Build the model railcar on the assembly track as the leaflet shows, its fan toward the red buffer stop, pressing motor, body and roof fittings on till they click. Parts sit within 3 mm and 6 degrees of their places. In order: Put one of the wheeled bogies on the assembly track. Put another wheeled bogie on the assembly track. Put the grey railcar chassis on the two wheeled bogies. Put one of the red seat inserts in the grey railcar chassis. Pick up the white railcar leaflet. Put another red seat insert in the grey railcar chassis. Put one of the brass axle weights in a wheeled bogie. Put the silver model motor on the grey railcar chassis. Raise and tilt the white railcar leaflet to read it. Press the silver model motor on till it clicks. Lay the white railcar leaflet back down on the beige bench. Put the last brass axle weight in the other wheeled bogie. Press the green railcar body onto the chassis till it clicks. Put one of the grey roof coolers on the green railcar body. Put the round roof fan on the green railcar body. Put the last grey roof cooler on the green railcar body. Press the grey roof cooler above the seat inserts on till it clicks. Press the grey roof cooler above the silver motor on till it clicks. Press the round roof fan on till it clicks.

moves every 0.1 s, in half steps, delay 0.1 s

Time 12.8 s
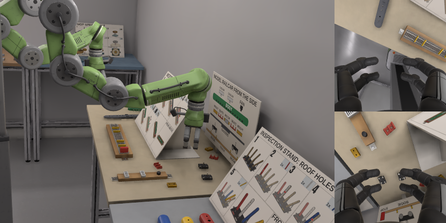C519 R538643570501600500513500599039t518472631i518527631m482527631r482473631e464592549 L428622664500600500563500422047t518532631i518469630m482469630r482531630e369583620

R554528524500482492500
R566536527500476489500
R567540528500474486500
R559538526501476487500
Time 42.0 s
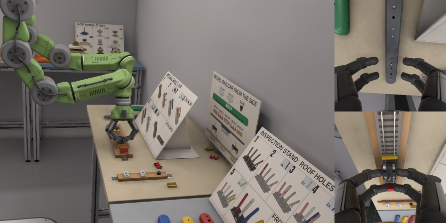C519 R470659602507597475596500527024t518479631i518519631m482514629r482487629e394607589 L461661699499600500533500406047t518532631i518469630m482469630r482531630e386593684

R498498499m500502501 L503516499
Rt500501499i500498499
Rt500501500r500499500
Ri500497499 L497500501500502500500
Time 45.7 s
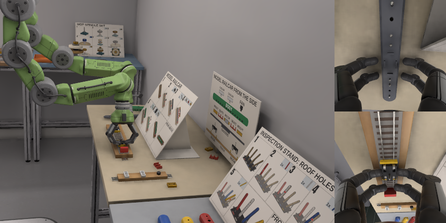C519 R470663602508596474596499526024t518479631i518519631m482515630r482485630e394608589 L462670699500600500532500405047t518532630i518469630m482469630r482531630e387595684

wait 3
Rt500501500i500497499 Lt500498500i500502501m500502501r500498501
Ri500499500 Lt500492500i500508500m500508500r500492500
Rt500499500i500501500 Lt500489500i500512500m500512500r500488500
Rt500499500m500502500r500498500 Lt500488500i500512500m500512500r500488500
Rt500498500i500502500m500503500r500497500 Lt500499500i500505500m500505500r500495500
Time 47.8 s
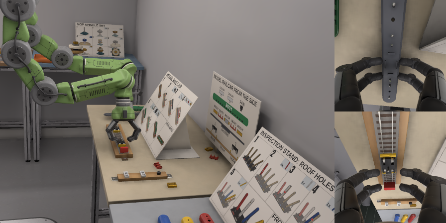C519 R472657598508596475597499526039t518473631i518527631m482527630r482473631e395607588 L461665698500600500545500411031t518524630i518478629m482477629r482524630e385595683

R539482410500506500500 L494466485502462501500
R543492403500506500500 L495468484502462501500
R543496403498506499500 L495470484500462500500
R543498403498506499500 L495472481500462500500
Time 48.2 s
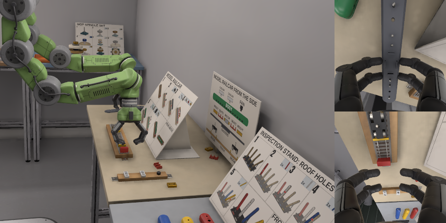C519 R480654579506597475598499522039t518473631i518527631m482527630r482473631e401605584 L460659696500600500568500427031t518524630i518478629m482477629r482524630e384594682

R541498406498506499500 L496476479500462500500
R536496415498506499500 L496480475500462500500
R528496429498506499500 L499482472500462500500
R522498448 L500484470500460500500
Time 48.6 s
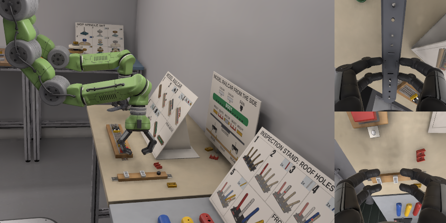C519 R489653561505596474599500517039t518473631i518527631m482527630r482473631e409603579 L460654691500600500585500448031t518524630i518478629m482477629r482524630e383595680

R515498465 L501486469500462500500
R505498482 L501490469500462500500
L500492470500462500500
L502494471500462500500
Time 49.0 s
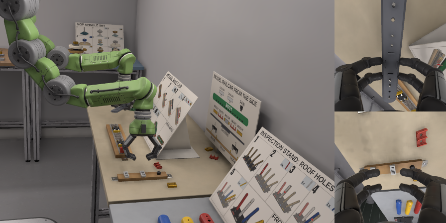C519 R492653554505596474599499516039t518473631i518527631m482527630r482473631e412602577 L460653684500600500597500474031t518524630i518478629m482477629r482524630e383595678

L503494470500462500500
L503496470500462500500
L503496470500462500500
L504496468500464500500
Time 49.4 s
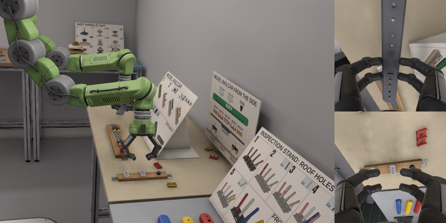C519 R492653554505596474599499516039t518473631i518527631m482527630r482473631e412602577 L461652678500600500600500502031t518524630i518478629m482477629r482524630e385595676

L503496465500468500500
L502498455498474499500
L504496443499482497500
L505498421500490500500
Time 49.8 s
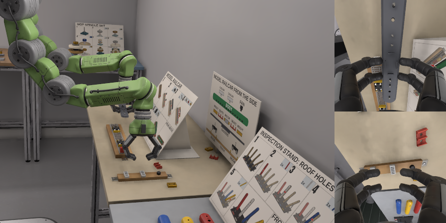C519 R492653554505596474599499516039t518473631i518527631m482527630r482473631e412602577 L463652669500600500597500524031t518524630i518478629m482477629r482524630e386596673

L506498398
L505496388
L501496386
L499498387
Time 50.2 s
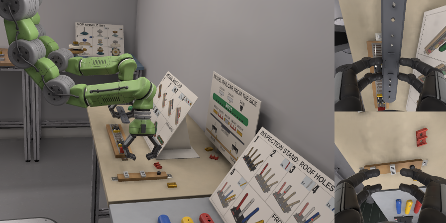C519 R492653554505596474599499516039t518473631i518527631m482527630r482473631e412602577 L464652648499600500596501527031t518524630i518478629m482477629r482524630e390594665

L497498391
L496500404
L496504420
L499514449
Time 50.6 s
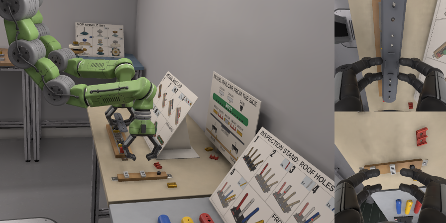C519 R492653554505596474599499516039t518473631i518527631m482527630r482473631e412602577 L464653626499600500596501526031t518524630i518478629m482477629r482524630e394591655

L498520478
L497512496
L497502501
hold
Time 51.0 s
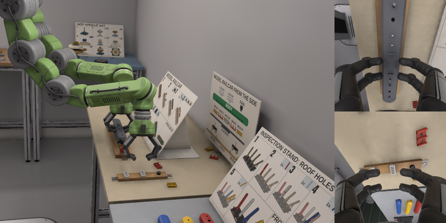C519 R492654554505596474599499516039t518473631i518527631m482527630r482473631e412602578 L464656621499600500596501527031t518524630i518478629m482477629r482524630e394591654

hold
R497498501
hold
hold
hold
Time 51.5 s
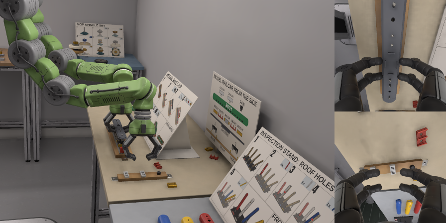C519 R492654554505596474599499516039t518473631i518527631m482527630r482473631e412602577 L464657621500600500596501526031t518524630i518478629m482477629r482524630e394591654

hold
R495496504 L497496505
hold
hold
L497496501
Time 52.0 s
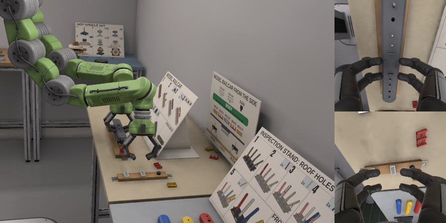C519 R491653554505596474599499516039t518473631i518527631m482527630r482473631e411602578 L464656621500600500596501526031t518524630i518478629m482477629r482524630e394592654

hold
Lt500495499r500488495
L497502501503498499500
L496510500504498497500
L496512500504498497500
L497510501t500499499i500503498m500504499r500495497
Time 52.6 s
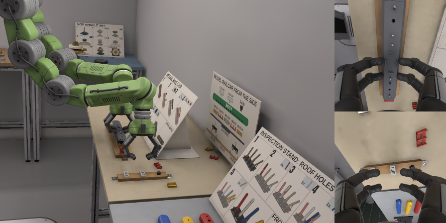C519 R491653554505596474599499516039t518473631i518527631m482527630r482473631e411602578 L464658621500600502596499527028t518523630i518480629m482479629r482521629e394592654

L497508501t500501500i500499500m500500501r500499499
L496508503
L496508503
L497508501t500500499i500501499m500501499
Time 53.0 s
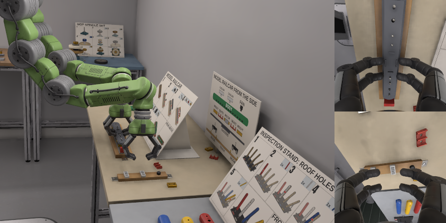C519 R491653554505596474599499516039t518473631i518527631m482527630r482473631e411602578 L464661621501600502596499528029t518524630i518479629m482479629r482521629e394592654

L497508501
L497508501
L496508503
Li500501500
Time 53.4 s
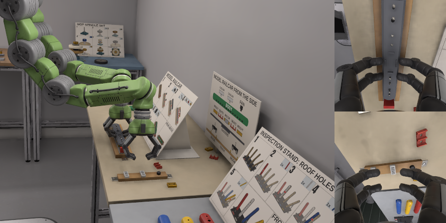C519 R491653555505596474599499516039t518473631i518527631m482527630r482473631e411602578 L464662621501600502596498528029t518524629i518479629m482479628r482522628e394592653

hold
hold
Lm500501501
Lr500499501
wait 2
Rt500501499i500499499m500499500r500501499 L496510503m500501500r500499500
Rt500504498i500495498m500496499r500505498 Li500501500m500501500r500500499
Rt500503500i500498500m500498500r500502500 Lt500501500i500499500m500499500r500501500
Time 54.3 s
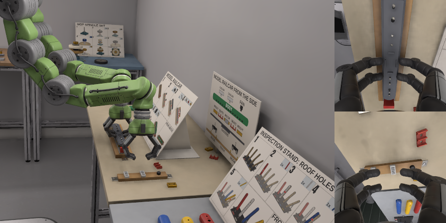C519 R491653555505596474599499516037t518473630i518527630m482527630r482474630e412602578 L464662621501600501596498528029t518524629i518479628m482478628r482522628e394592653

Rt500501500i500498500m500498500r500502500 Lt500502500i500498500m500498500r500502500
Rt500504499i500494498m500493498r500506498 Lt500503500i500497501m500497501r500503501
Rt500499500i500499500m500499500r500501500 Lt500503500i500497501m500497501r500504501
Rt500502499i500495499m500495499r500505499 Lt500505501i500493502m500493502r500507502
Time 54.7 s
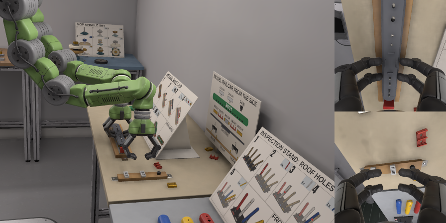C519 R491653554505596474599499516028t518477629i518522629m482521629r482479629e412602578 L464663621501600502596499528034t518527629i518476628m482476628r482524628e394592653

Rt500499501i500503502m500503502r500497502 Li500492502m500492502r500508502
Li500494501m500495502r500505502
Ri500503501 Lt500501501i500498501r500501501
R503500506500498500500 L496488503
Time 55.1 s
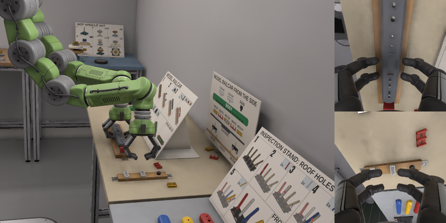C519 R491653554505596474599499516031t518477630i518523630m482523631r482477630e411602578 L464663621501600502596499528046t518531630i518469630m482469630r482532630e394593653

R518506517500492500500 L496472503
R536510534500484500500 L491458516500498500500
R552516547500474500500 L481452538500496500500
R559520554500470500500 L472454562500496500500
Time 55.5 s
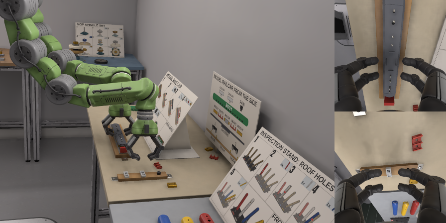C519 R497655559507596474597500524031t518476630i518524630m482524631r482476631e417600579 L463657623501600502596498529046t518531631i518469631m482469631r482531630e391593656

R558522555500468500500 L462464584502494501500
R545522546501474498500 L455478597501492503500
R529522530501484498500 L453490600501492503500
R515516515501492498500 L455496601502494501500
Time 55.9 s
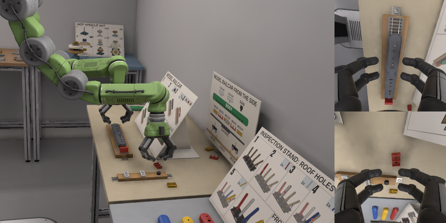C519 R508661569511596476590501543031t518476630i518524630m482524631r482476631e425596582 L456651641501600501594498533046t518531631i518469631m482469631r482531630e381598665

R504506505501496498500 L453498600502494501500
L453498600502492501500
L455500601501492503500
R497498501 L458506596501494503500
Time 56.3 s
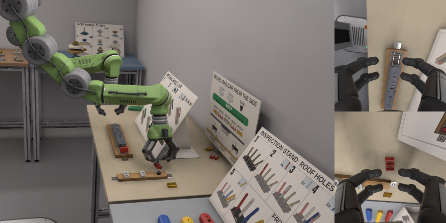C519 R510662570512597476589500545031t518476630i518524630m482524631r482476631e425595582 L447650661501600502593498538046t518531631i518469631m482469631r482531630e369600673

L463512583502494501500
L472518562
L480522539
L489518519
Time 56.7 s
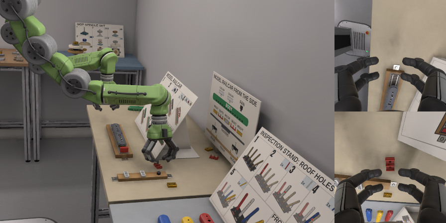C519 R510662570512596477589500545031t518476630i518524630m482524631r482476631e425595582 L441653677501600502591498541046t518531631i518469631m482469631r482531630e363602676

hold
L496502503
L497500501
hold
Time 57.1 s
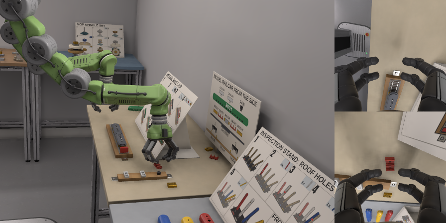C519 R510662570512596477589500545031t518476630i518524630m482524631r482476631e425595582 L440655678501600502591498540046t518531631i518469631m482469631r482531630e363602676

hold
hold
hold
L498500499
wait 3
R498506499
R498516499
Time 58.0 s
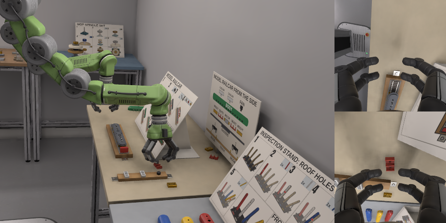C519 R510663570512596477589500545031t518476630i518524630m482524631r482476631e425595582 L440655678501600502591498540046t518531631i518469631m482469631r482531630e363602676

R498524499
R497524501502498501500
R499520502
R497514501
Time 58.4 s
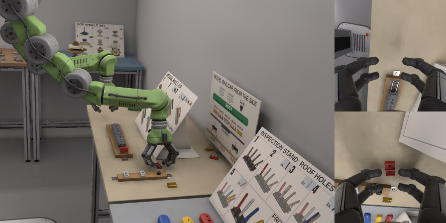C519 R510668570511597477589500546031t518476630i518524630m482524631r482476631e427595582 L440655678501600502591498540046t518531631i518469631m482469631r482531630e363602676

hold
R497500501
hold
Rt500499500
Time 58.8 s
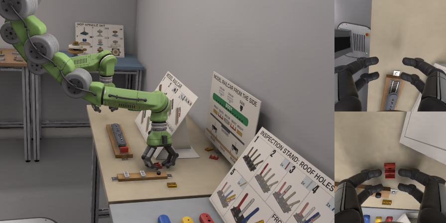C519 R510669570512597477589500546031t518477630i518524630m482524631r482476631e427595582 L440655678501600502591498540046t518531631i518469631m482469631r482531630e363602676

Rt500504501i500498501m500497500r500503500
Rt500506501i500492501m500495500r500505500
Rt500505500i500496501m500495500r500505500
Ri500495500m500495500r500505500
Rt500502500i500495500m500495500r500505500
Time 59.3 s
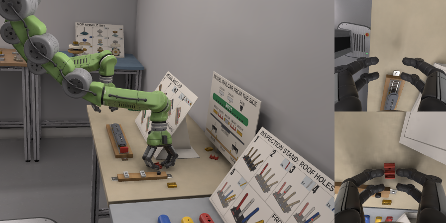C519 R510669570512597477589500546021t518482631i518519631m482519631r482481631e427595582 L440655678501600502591498540046t518531631i518469631m482469631r482531630e363602676

Rm500495500r500504500
Rt500499499i500499499m500498499r500502499
Rt500502498i500494497m500495497r500505497
Rt500506496i500490494m500491494r500509494
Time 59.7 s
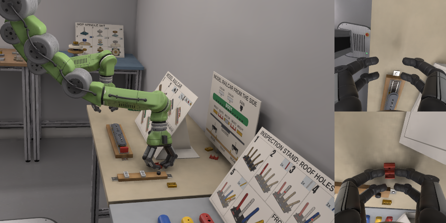C519 R510669570511597477589500546019t518482630i518516630m482514630r482485630e427595582 L440655678501600502591498540046t518531631i518469631m482469631r482531630e363602676

Ri500489495m500491495r500509495
R497496501t500508497i500490496m500493497
R495482502t500505499i500494499m500500502r500500502
R489468503498502499500t500504499i500495499m500503503r500498503
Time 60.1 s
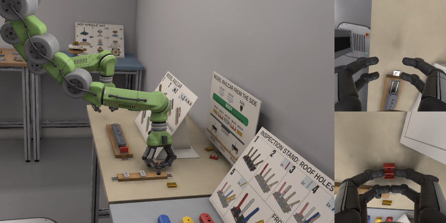C519 R510669570511597477589500546016t518483630i518515630m482506626r482493626e426595582 L440655678501600502591498540046t518531631i518469631m482469631r482531630e363602676

R468458512498504499500t500503499r500498502
R444454519500506500500r500498501
R421454527500508500500i500495498m500502501r500498501
R408456534500510500500t500502499r500498501
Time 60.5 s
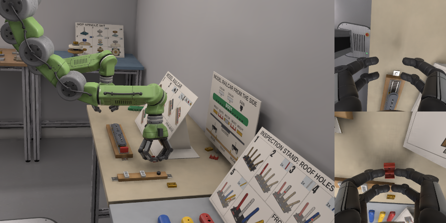C519 R502660573512597477590499543017t518483630i518516631m482509628r482491628e415601583 L440655678501600502591499540046t518531631i518469631m482469631r482531630e363602676

R405460543499512502500i500496498m500502501r500498501
R406466553499512502500
R416474568501512503500t500502499
R426482580501510503500t500503499m500500499r500501500
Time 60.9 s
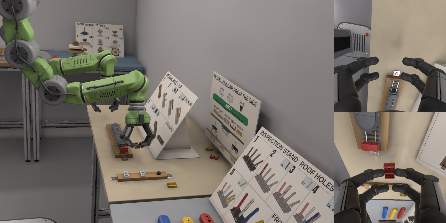C519 R483652582511596476593499536017t518482631i518516631m482511629r482489629e400605585 L440655678501600502591499540046t518531631i518469631m482469631r482531630e363602676

R439490589499510502500t500504498i500494497m500498499r500502499
R447498594499510502500i500493497m500497499r500503499
R456504588501510503500t500505498r500502499
R465510572501508503500m500499499
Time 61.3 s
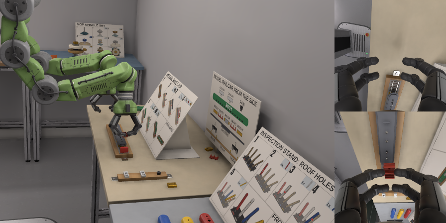C519 R471651601509596475596499530017t518483631i518515630m482509628r482491628e395606589 L440655678501600502591499540046t518531631i518469631m482469631r482531630e363602676

R479518546t500504498i500494497
R488522521502502501500t500502499i500496498m500502501r500498501
R494514506i500497499m500503502r500497501
R497504501
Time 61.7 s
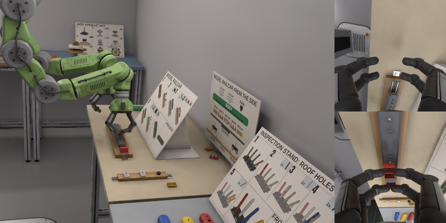C519 R467654609507597475596500526017t518482631i518515631m482509628r482491628e395607591 L440655678501600502591498540046t518531631i518469631m482469631r482531630e363602676

Rt500502499
hold
hold
Rt500503499
hold
